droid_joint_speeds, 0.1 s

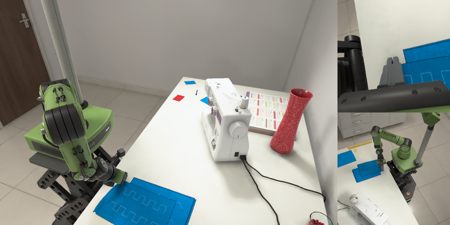R joints 41 71 2 130 -26 1 50, 253 -10 30, 5 57 -82, 100 -9 0, 1. Torso joints 260. Camera 656 -521 788, -29 77 -56, 94 35 0

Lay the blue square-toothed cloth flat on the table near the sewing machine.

[0.00, 0.00, 0.00, 0.00, 0.00, 0.00, 0.00, 1.00, 0.000]
